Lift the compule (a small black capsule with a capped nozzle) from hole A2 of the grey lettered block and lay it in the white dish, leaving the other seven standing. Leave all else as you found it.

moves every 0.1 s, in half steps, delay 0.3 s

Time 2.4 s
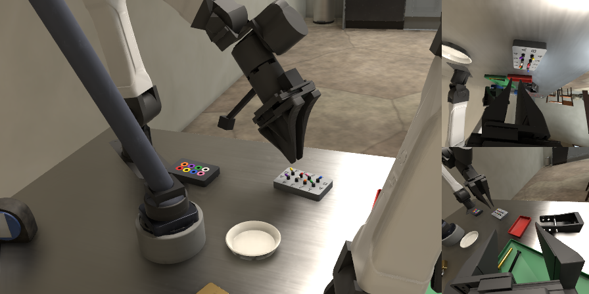C527 R563580368480528594598508518075 L527591414548572450575496566014

hold
L505526503498500501500
L511542504500502500500
L512550498
L508546491
L507538489
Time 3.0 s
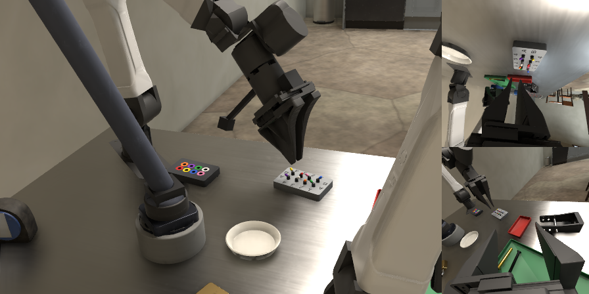C527 R563580368480528594598508518075 L527592415548572450575496566014

L505534491
L502528493500502500500
L501520494
L499514496
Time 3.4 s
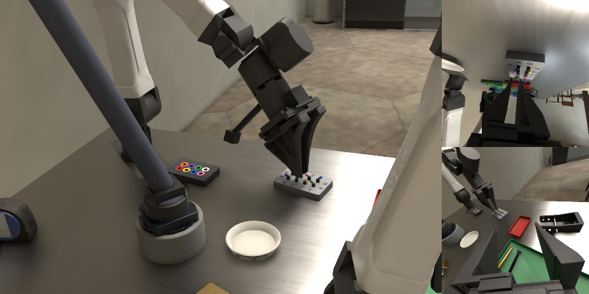C527 R563580368480528594598508518075 L530599414548572450575495566014

hold
hold
hold
L496508498
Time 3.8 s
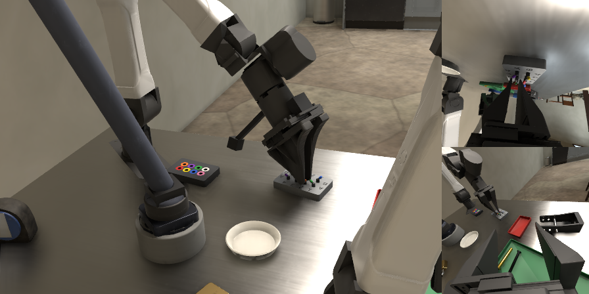C527 R563580368480528594598508518075 L531601413549571449575495565014

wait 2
L496508498500500500497
L496508498500500500496
hold
L494508499501500502497
hold
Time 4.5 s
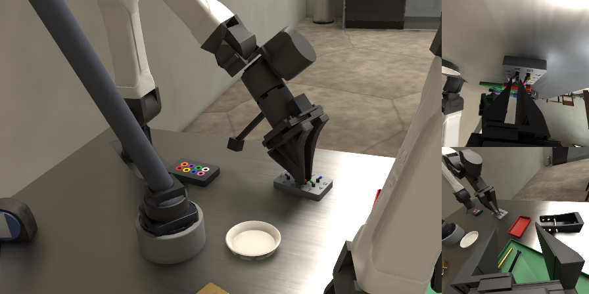C527 R563580368480528594598508518075 L531601413549571449575495565010

hold
hold
hold
hold
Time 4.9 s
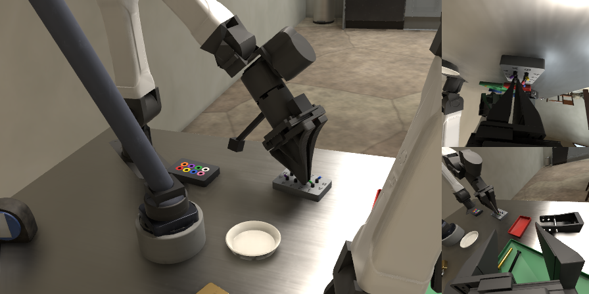C527 R563580368480528594598508518075 L531601413549571449575494565005

hold
L498492501498500501500
L503476503497500500500
L501468502
L504458499
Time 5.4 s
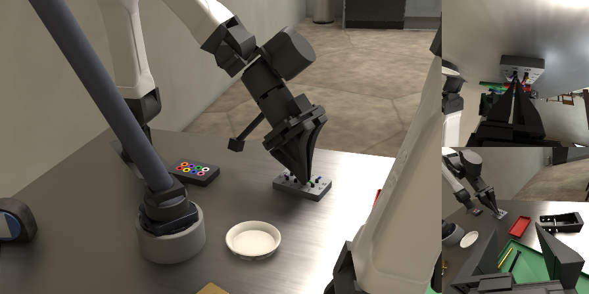C527 R563580368480528594598508518075 L531601413549571449575494566005

L506454498
L506452498
L504456499
L503462497
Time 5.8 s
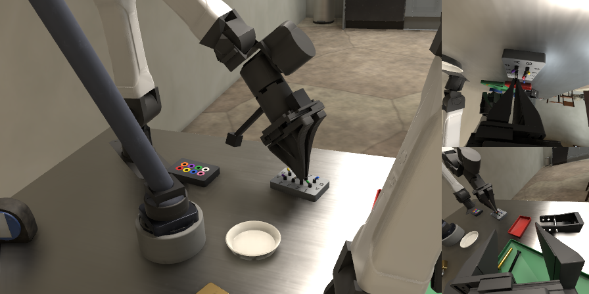C527 R563580368480528594598508518075 L530598413548571449575495566005

L503470497
hold
hold
hold
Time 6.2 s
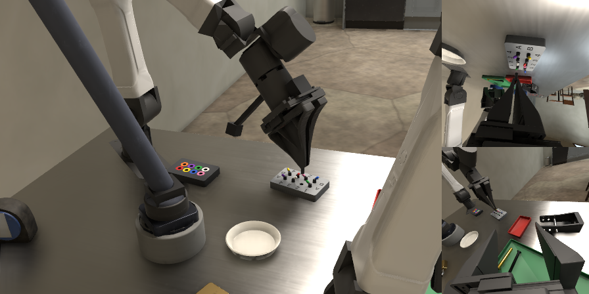C527 R563580368480528594598508518075 L531593413549571449575495566005

L495488491495500507500
L488490482493502516500
L475482463487506526500
L462480443485510533500
L447484425483510537500
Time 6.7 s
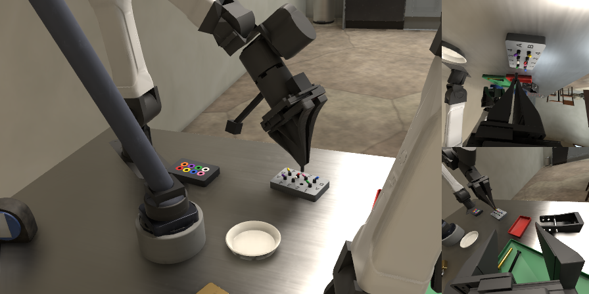C527 R563580368480528594598508518075 L530592413547572449576497565005

L437492410483510539500
L432498401480510539500
L435502398479510538500
L436508405479508538500
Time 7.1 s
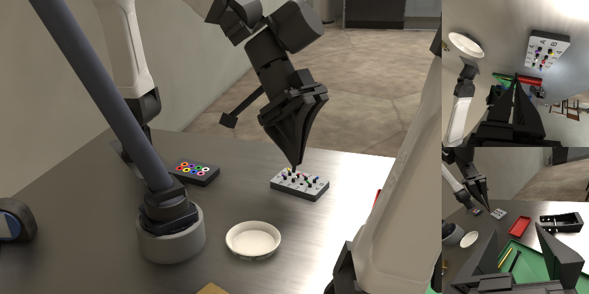C527 R563580368480528594598508518075 L525589405535574442577513562005

L445516416482508538500
L460522435482508538500
L475524451482506535500
L487522464484506528500
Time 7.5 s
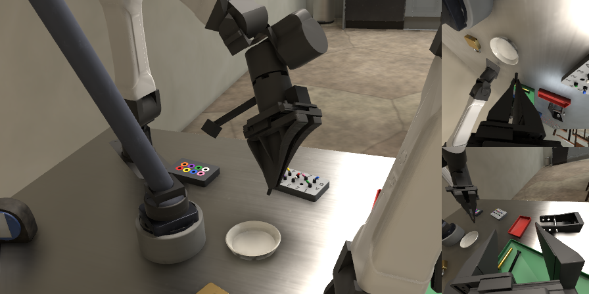C527 R563580368480528594598508518075 L514590390515572432575536555005

L493514475488504520500
L499506483492502512500
hold
hold
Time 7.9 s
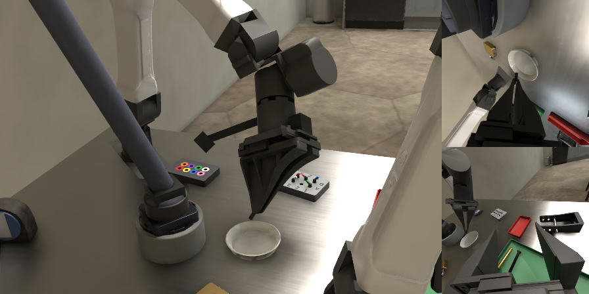C527 R563580368480528594598508518075 L508595382498567426567555549005

hold
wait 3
L501518494500500503500
L495536494501500502500
L495546494503500503500
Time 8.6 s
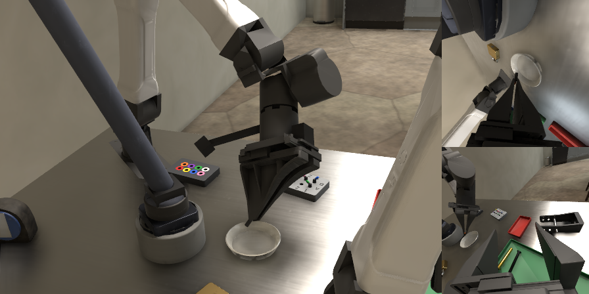C527 R563580368480528594598508518075 L507596380494565425565560547005

L493544495
L493536495503502503500
L495528497
L494520499
